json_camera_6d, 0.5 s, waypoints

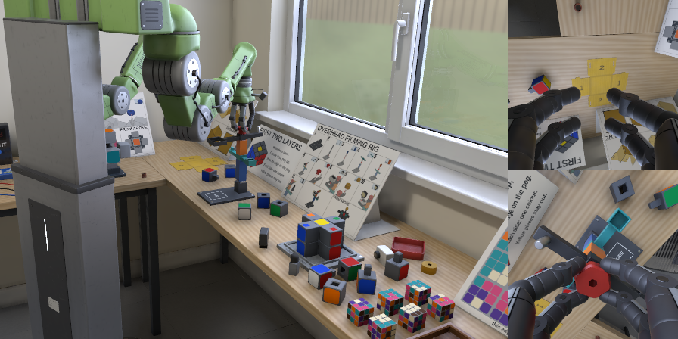R -43 -150 1835, -3 95 31, -39 27 -88, 14, tips 20 -15 145, 18 15 145, -18 13 144, -18 -13 144. L -345 -265 1985, 9 80 60, -45 -50 74, 26, tips 19 21 146, 18 -21 146, -18 -21 147, -18 21 146. Base. Camera 680, 3 -95 -31
{"right": {"position": [-0.043, -0.150, 1.835], "rotation": [0.919, 0.149, -0.365, -0.392, 0.274, -0.878], "gripper": 0.014, "thumb": [0.020, -0.015, 0.145], "index": [0.018, 0.015, 0.145], "middle": [-0.018, 0.013, 0.144], "ring": [-0.018, -0.013, 0.144]}, "left": {"position": [-0.345, -0.265, 1.985], "rotation": [-0.888, 0.338, -0.311, -0.449, -0.500, 0.740], "gripper": 0.026, "thumb": [0.019, 0.021, 0.146], "index": [0.018, -0.021, 0.146], "middle": [-0.018, -0.021, 0.147], "ring": [-0.018, 0.021, 0.146]}, "base": [0.000, 0.000, 0.000]}

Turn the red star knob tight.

{"right": {"position": [-0.044, -0.151, 1.834], "rotation": [0.067, 0.311, -0.948, -0.997, -0.007, -0.072], "gripper": 0.000, "thumb": [0.019, 0.006, 0.134], "index": [0.018, -0.013, 0.131], "middle": [-0.018, -0.012, 0.131], "ring": [-0.018, 0.014, 0.129]}, "left": {"position": [-0.345, -0.265, 1.985], "rotation": [-0.889, 0.338, -0.310, -0.449, -0.501, 0.740], "gripper": 0.026, "thumb": [0.019, 0.021, 0.146], "index": [0.018, -0.021, 0.147], "middle": [-0.018, -0.021, 0.147], "ring": [-0.018, 0.021, 0.146]}, "base": [0.000, 0.000, 0.000]}
